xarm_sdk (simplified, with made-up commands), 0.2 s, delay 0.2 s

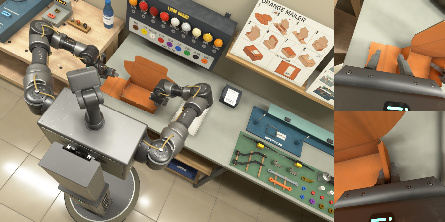R 548 -128 20, 43 1 -90, 3 -100 0, 9. L 530 195 107, 54 -19 -82, 3 -97 24, 47. Base. Camera -244 -242 1369, 48 3 -88, 38 -91 18
right.set_servo_cartesian([547.6, -128.3, 20.5, -179.9, -25.7, 1.7])
right.set_gripper_position(73)
left.set_servo_cartesian([530.3, 195.4, 106.9, 163.3, -31.5, 10.5])
left.set_gripper_position(366)
base.move(0.0, 0.0, 0.0)

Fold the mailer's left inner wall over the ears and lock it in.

right.set_servo_cartesian([550.2, -156.8, 12.9, -176.6, -26.6, 0.6])
right.set_gripper_position(57)
left.set_servo_cartesian([533.0, 209.1, 113.3, 152.4, -27.1, 15.5])
